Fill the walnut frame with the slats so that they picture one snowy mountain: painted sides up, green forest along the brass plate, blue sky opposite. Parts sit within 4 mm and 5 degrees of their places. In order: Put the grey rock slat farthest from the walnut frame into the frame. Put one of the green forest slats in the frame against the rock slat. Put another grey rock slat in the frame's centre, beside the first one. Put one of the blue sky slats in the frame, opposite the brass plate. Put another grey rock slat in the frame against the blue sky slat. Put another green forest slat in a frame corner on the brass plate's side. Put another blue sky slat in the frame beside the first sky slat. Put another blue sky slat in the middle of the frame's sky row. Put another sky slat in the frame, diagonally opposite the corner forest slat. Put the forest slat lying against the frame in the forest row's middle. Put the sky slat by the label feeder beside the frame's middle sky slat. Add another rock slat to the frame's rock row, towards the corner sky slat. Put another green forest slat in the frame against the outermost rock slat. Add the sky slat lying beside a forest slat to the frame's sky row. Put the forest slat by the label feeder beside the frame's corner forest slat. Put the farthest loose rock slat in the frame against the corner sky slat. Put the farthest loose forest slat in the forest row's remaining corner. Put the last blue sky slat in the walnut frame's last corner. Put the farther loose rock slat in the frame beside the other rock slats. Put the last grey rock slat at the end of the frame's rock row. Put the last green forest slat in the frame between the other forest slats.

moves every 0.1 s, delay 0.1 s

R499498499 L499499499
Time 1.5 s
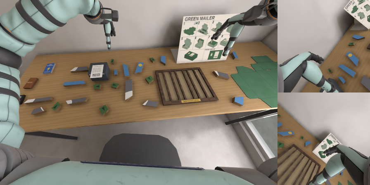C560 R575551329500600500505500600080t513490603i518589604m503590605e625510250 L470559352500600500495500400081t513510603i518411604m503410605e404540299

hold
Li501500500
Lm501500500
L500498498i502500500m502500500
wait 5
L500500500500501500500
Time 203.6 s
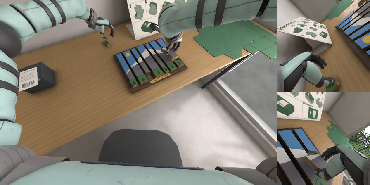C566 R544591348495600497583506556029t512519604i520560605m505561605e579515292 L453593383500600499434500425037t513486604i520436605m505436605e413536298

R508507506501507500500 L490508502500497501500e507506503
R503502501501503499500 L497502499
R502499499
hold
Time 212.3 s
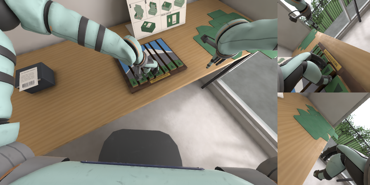C566 R591590326500600500590500543039t513513605i520565605m505565605e615511266 L515600318500600500410500456026t512480604i520441605m505442605e430519301

Li500502500
R499497499t500499500i500502500m500501500
R506490492t500494500i500507500m500507500 L499498499
R515480482t500488500i500512500m500513500 L499497499
R520474476t500486500i500514500m500514500 L499495498
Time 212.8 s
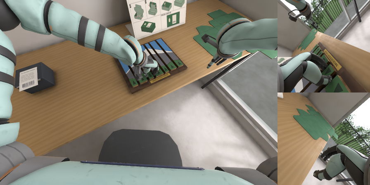C566 R591589325500600500590500543040t513513605i520566605m505565605e616511264 L515600318500600500410500456025t512480604i520443605m505441605e430519301

R521473475 L500492498t500501500i500499500e502492498
R514481482 L500486498i500498500m500499500
L498480499t501501500i500497500
R500497499 L483480498t501507500i500492500m501493500
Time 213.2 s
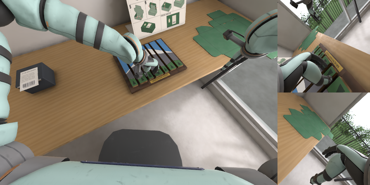C566 R600579316499600501590500543069t512499605i520580605m505580605e624511250 L515596319500600500410500456026t512481604i520442605m505441605e430516300

L462483495t501512500i500487501m501488500
L451486492t500516500i500484501m500483500
L449486491t500516500i500484500m500484500
L449486491
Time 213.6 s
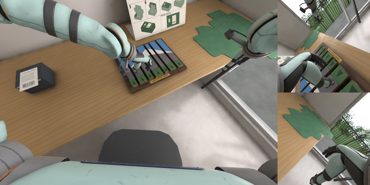C566 R600579315500600500590500543070t512498605i520581605m505580605e624511249 L502589317500600501410501456048t513491605i520429606m505430605e417510294

L449487491
L449488491
L449487492
L449487492
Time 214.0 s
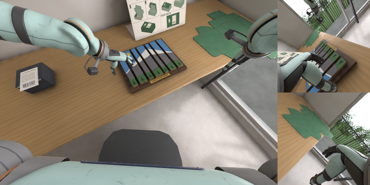C566 R601579315500600500590500543070t512498605i520581605m505580605e624511250 L480584314501600501410501456070t513502604i520419605m505420605e396508280

L450487492
L465491493
L485496496
hold
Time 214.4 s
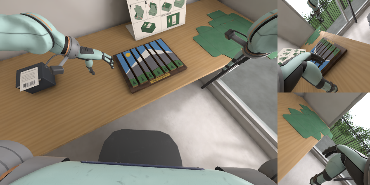C566 R601579315500600500590500543070t512498605i520581605m505580605e625511250 L461579311501600501410501456070t513502604i520419605m505419605e381513263

hold
R500499499
hold
hold
